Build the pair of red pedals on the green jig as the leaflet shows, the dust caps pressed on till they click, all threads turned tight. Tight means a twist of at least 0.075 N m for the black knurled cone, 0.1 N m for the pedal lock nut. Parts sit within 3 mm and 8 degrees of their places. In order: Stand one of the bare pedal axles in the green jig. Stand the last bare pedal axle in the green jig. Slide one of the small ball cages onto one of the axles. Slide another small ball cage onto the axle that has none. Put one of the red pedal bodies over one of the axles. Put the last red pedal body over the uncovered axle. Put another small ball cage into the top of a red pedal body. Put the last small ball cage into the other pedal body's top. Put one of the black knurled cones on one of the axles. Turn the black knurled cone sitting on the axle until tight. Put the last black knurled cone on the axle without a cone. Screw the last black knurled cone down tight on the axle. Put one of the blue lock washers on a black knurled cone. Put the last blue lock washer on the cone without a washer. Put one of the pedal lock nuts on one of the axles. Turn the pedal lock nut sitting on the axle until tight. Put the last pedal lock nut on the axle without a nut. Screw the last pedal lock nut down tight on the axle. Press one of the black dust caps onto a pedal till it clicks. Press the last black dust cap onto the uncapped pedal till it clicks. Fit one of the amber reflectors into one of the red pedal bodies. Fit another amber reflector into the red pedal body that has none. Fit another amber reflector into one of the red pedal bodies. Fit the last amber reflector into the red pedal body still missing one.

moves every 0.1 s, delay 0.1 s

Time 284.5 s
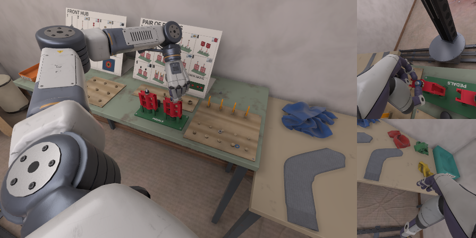C546 R642570208500600500574500567096t515488623i521606624m504606625r487607622l472604602e589543120 L494606376500600500472500596012t518472607i518436608m507456568r490459560l478460555e431547350 E547546

Lm500501505l501501504
Lm500500504r500500502l501501503
Lr500500502l500500502
Lr500500502l500500501
Lr500500502
hold
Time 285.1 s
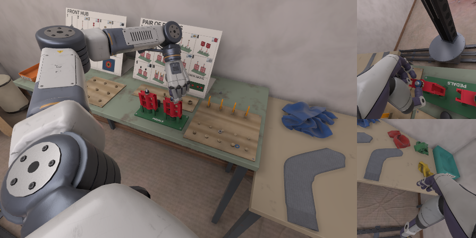C546 R642570208500600500574500567096t515488623i521606624m504606625r487607622l472604602e589543119 L494606376500600500472500596012t518472607i517434608m507456574r490459565l478461559e431547350 E547546

L500498500r500501501
L501490500r500501501
L503482500t500502500i500498500
L508483496500502499500
L515489491500505500500
L527496484500509500500e518492506
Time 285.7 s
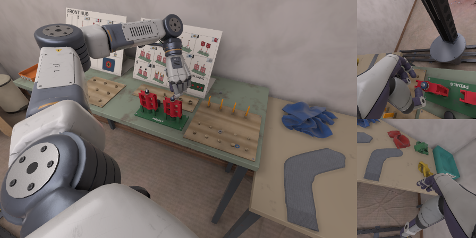C546 R642570208500600500574500567096t515488623i521606624m504606625r487607622l472604602e589543120 L497599375500600500474500597014t518473607i517432608m507456574r490460566l479461559e433545350 E547546

L538501478500513500500e528491509
L542507475500514500500e534493510
L542514475499514500500
L540519476500514500500
L539521476500514500500
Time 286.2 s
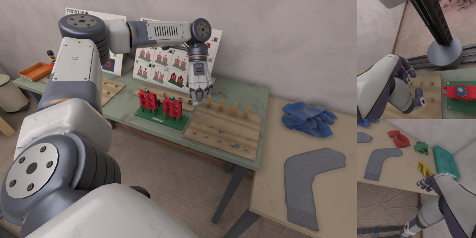C546 R642569208500600500574500567096t515488623i521606624m504606625r487607622l472604602e590543120 L519604362500600500500500600014t518474607i517432608m507456574r490460566l479461559e450543355 E547546

L538521477500513500500e541503505
L539522477500513500500e544505503
L539522477500513499500e546506501
L539522477500513499500e545509498
L539522477500513499500e547510495
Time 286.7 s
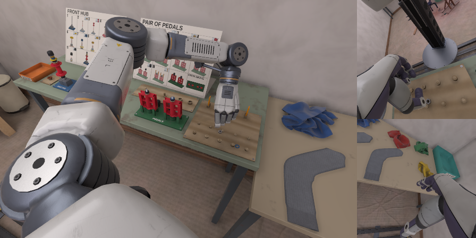C546 R642570208500600500574500567096t515488623i521606624m504606625r487607622l472604602e589544120 L537615351500600500522500597014t518474607i517432608m507456574r490460566l479461559e474546356 E547546

L537521477500512500500e545510492
Re499499499 L532517480500510500500
L523513486500508500500
L512507493
L503503497
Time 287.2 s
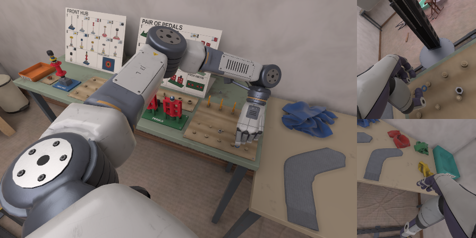C546 R642569208500600500574500567096t515488623i521606624m504606625r487607622l472604602e589543120 L553623341499600500540500592014t518474607i517432608m507456574r490460566l479461559e492550352 E547546

L500500500500500499500
hold
L500501501
L500509501
L499518501
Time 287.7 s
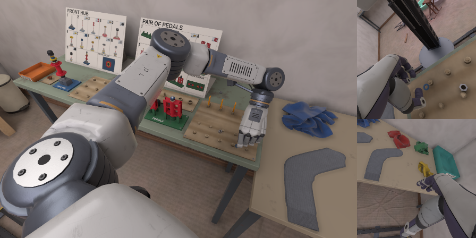C546 R642569208500600500574500567096t515488623i521606624m504606625r487607622l472604602e589543120 L554625341500600500540500591014t518474607i517432608m507456574r490460566l479461559e492551352 E547546

L499522501
L500520501
L500514500
L500509499
L500505499
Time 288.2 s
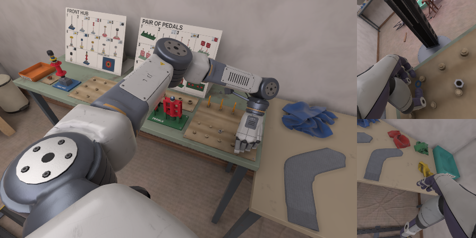C546 R642569208500600500574500567096t515488623i521606624m504606625r487607622l472604602e589543119 L553633341500600500540500592014t518474607i517432608m507456574r490460566l479461559e493556351 E547546

hold
Lt500494499i500505500
hold
Lt500495500
Li501504501
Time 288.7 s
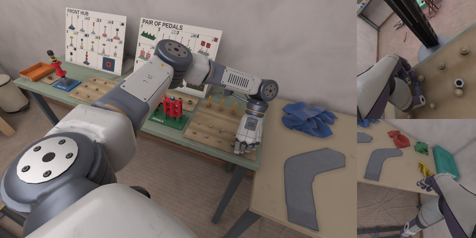C546 R642569208500600500574500567096t515488623i521606624m504606625r487607622l472604602e589543120 L554634341500600500540500592007t518468606i518437607m507456574r490460566l479461559e494556351 E547546

Li501504501
Lt500499500i501504501
Lt500498500i500505500
Lt500497500i500505500
Lt500499499i500502499
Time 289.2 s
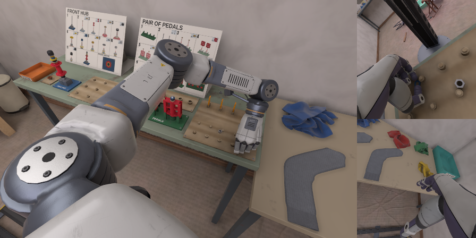C546 R642569208500600500574500567096t515488623i521606624m504606625r487607622l472604602e590543120 L554634340500600500540500591004t517468607i518441608m507456574r490460566l479461559e494556351 E547546

Lt501497497i501503498m500500497r500500497l500500498
Ll501500497
Lt500495498i500505498m500500497r500500497
Li500505498m500500497r500500497l501499498
Lm500500497r500500497l500500498
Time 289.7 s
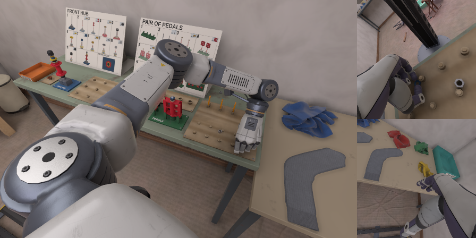C546 R642569208500600500574500567096t515488623i521606624m504606625r487607622l472604602e590543120 L554634341500600500540500592004t518467607i518441608m507456570r490460562l479460556e494556351 E547546

hold
L500500501m500500497r500499497l500500498
L498494502
L496484503t500496498m500500497l500499498e494487503
L490471505t500497499i501503499m500500499r500499499l500499499
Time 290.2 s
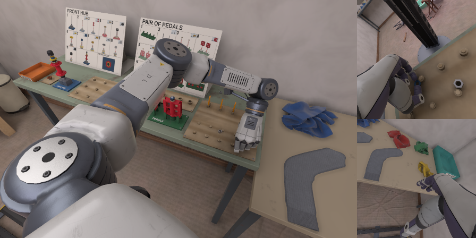C546 R642569208500600500574500567096t515488623i521606624m504606625r487607622l472604602e589543119 L553631341500600500540500591004t517467607i518441608m507456566r490459559l478460553e492554352 E547546

L484461508m500500501r500499501l500499500
L481455510i500501500l501500501
L480454511m500500502e475475504
L480454511t500497500i500504501m499500508r500502507l501502506e478476503
L480453511t500496500e479479502
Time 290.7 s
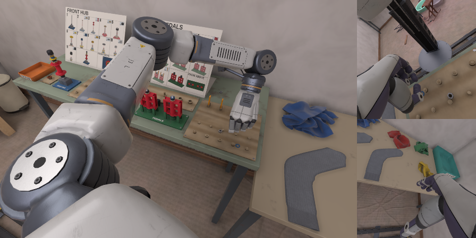C546 R642569208500600500574500567096t515488623i521606624m504606625r487607622l472604602e589543119 L543608346501600500540500591000t517464606i519445607m507456569r490459561l479460555e480542354 E547546

L480454510i500504501l500501505e477480500
L479453511t500497501
L484466509t500497501
Lt500496500
L499499501t500499499i500503498
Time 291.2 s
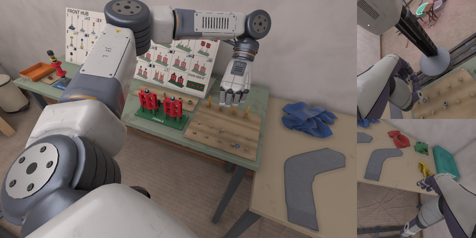C546 R642569208500600500574500567096t515488623i521606624m504606625r487607622l472604602e590543120 L535590351501600500540500591000t517459607i519447609m506456574r490460566l479461560e471535355 E547546

Lt500498498i501504497m500500498r500499498l500500498
Lm500500497r500500497l500500497
Lm500500497r500500497
L504502497t500499499i500502499
L514506492t500505500i499495500m500500501r500500501l501500501
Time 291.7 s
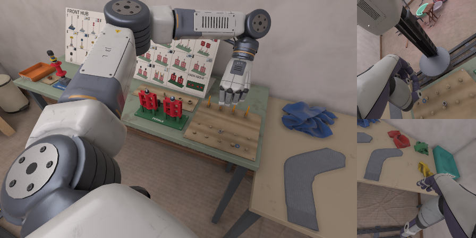C546 R642569208500600500574500567096t515488623i521606624m504606625r487607622l472604602e590543120 L536590350500600500540500592000t517460606i519448608m506456571r490460563l479461557e472535355 E547546

L522515489t500511501i498487500m500500502r500500502
L523529488t500513502i498485500l500500502
L520539489m500500502r500500502e521514499
L518542491t500505499l500500501e520514498
L517542491t500502499
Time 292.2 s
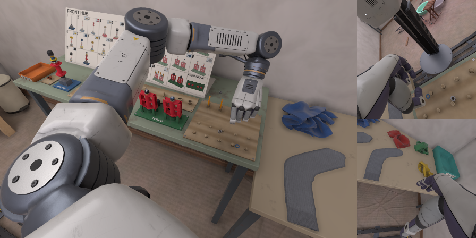C546 R642569208500600500574500567096t515488623i521606624m504606625r487607622l472604602e589543120 L547607344500600500540500591014t517473607i517433608m506456574r490460566l479461559e482541354 E547546

L517542490
L516538491
L513531493
L509520495e511509497
L503509498e506500498
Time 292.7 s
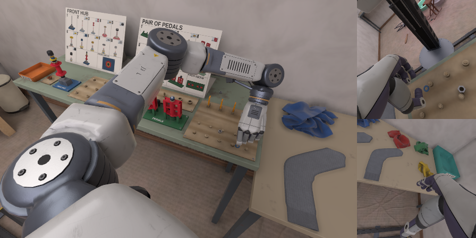C546 R642569208500600500574500567096t515488623i521606624m504606625r487607622l472604602e589543119 L553623340500600500540500591014t517474607i517433608m506456574r490460566l479461559e491551352 E547546

Le502499500
hold
hold
L500501500
L500504500
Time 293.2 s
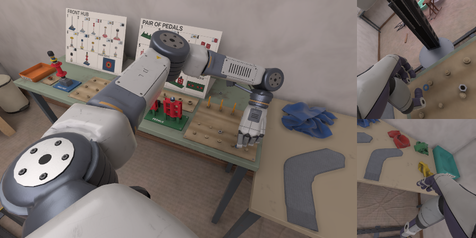C546 R642570208500600500574500567096t515488623i521606624m504606625r487607622l472604602e589543119 L553624340500600500540500592014t517474607i517433608m506456574r490460566l479461559e492551352 E547546

L500513500
L500521500
L501522500
L501518500
L500513500
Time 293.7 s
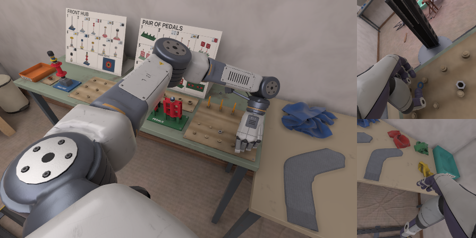C546 R642570208500600500574500567096t515488623i521606624m504606625r487607622l472604602e589543119 L554634340500600500540500592014t517474607i517433608m506456574r490460566l479461559e493556351 E547546

L500508500
L500503500
hold
Lt500495500i500504501
hold
Li500504501
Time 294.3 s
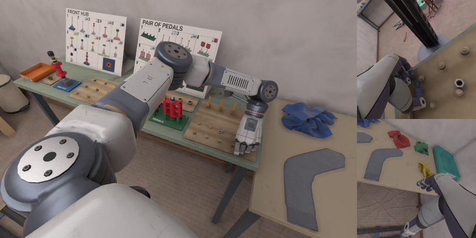C546 R642570208500600500574500567096t515488623i521606624m504606625r487607622l472604602e589543120 L554635340500600500540500592012t517472607i517434607m506456574r490460566l479461559e494558351 E547546

Li500505501
Lt500499500
Lt500498500i500505500
Lt500497500i500505500
Lt500497500i500505500
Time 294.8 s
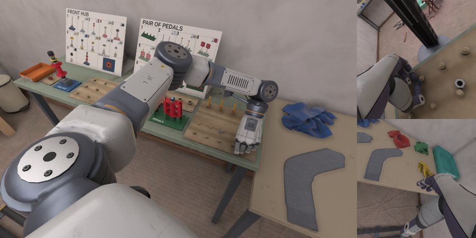C546 R642570208500600500574500567096t515488623i521606624m504606625r487607622l472604602e589543120 L554635340500600500540500592004t517468607i518440608m506456574r490460566l479461559e494558351 E547546

Lt500500499i500501500
Lt501498498i501503498m500500498r500499498l500500499
Li501503498m500500497r500500497l500500497
Lt501496498i501504498m500500497l501500497
Lm500500497r500500497
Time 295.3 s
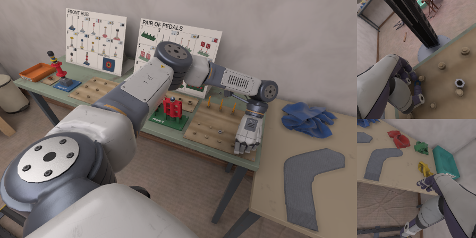C546 R642570208500600500574500567096t515488623i521606624m504606625r487607622l472604602e589543119 L554635340500600500540500592004t518468606i519440607m506456572r490460564l479461557e493558351 E547546

Lm500500497r500500497l501499498
Lm500500497l500500498
Lm500500497r500500497l500500498
L500496500e502493500
Re501503501 L501490500m500500497r499499498l500499498e501491500
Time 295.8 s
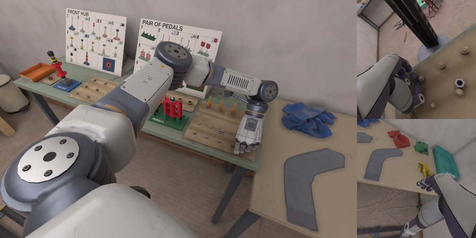C546 R642570208500600500574500567096t515488623i521606624m504606625r487607622l472604602e589543120 L554635340500600500540500592004t518467606i519440607m506456567r491460560l479461554e494557351 E547546

L498482502i500504499m500499498
L492476504500499500500t500498499i500503499m500499499r499498499
L485465508500497500500m500500501r500499501l500499501
L480459511500496500500m500500502l500500501e474478507
L477455513500496500500e471476506
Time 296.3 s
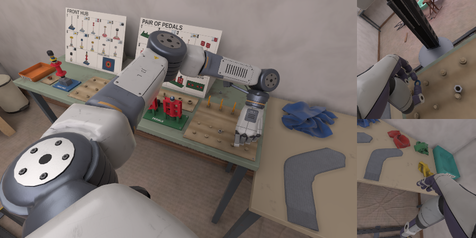C546 R642569208500600500574500567096t515488623i521606624m504606625r487607622l472604602e589543120 L549621343500600500538500593004t518467606i518440608m506456566r490459559l478459553e485548354 E547546

L477455513500496501500e473478504
L477455512499496501500e473479502
L478456512500496500500
L476457513500496500500
L474459514500496501500
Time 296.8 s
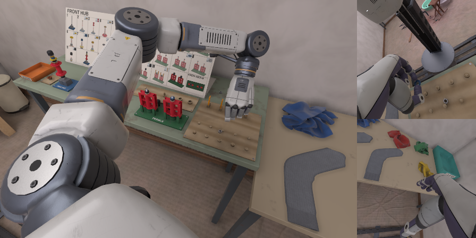C546 R642569208500600500574500567096t515488623i521606624m504606625r487607622l472604602e589543120 L536595350501600500530499595004t518467606i518440608m506456567r490459560l478460554e470538355 E547546

L467476518500494501500e468493499
L460495522500493500500e462500499
L454506525499492500500e459506498
L454508525499492501500
L454508525500492501500
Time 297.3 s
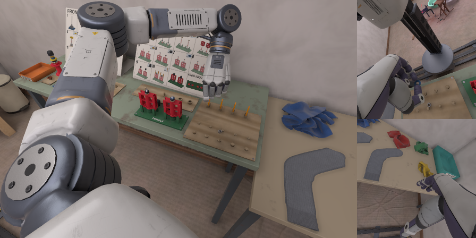C546 R642569208500600500574500567096t515488623i521606624m504606625r487607622l472604602e589543119 L517590361501600500519500598004t518467606i518440608m506456567r490459560l478460554e450538354 E547546

L456508524501492500500
L456507524501492500500
L455507525500493501500e473505492
L454507525500492501500
L455507525500492500500
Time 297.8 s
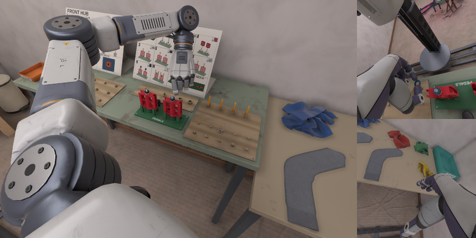C546 R642569208500600500574500567096t515488623i521606624m504606625r487607622l472604602e589543120 L494594374500600500505500600004t518467606i518440608m506456567r490459560l478460554e434543350 E547546

L455507525500492500500
L455507524500492500500t499499499i501504498m500501501r500500501l501500501
L462506520500494501500
L471505516500495501500
L485503509
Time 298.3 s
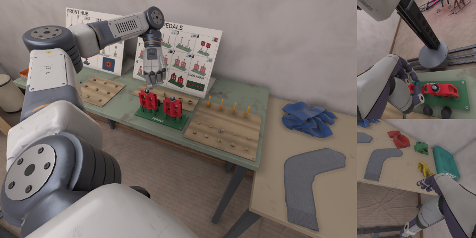C546 R642569208500600500574500567096t515488623i521606624m504606625r487607622l472604602e590543119 L471597386500600499491501600004t517467607i518441608m506457568r490459560l479460555e426547347 E547546

L495501503
hold
hold
L500507500501500500500
L500514500
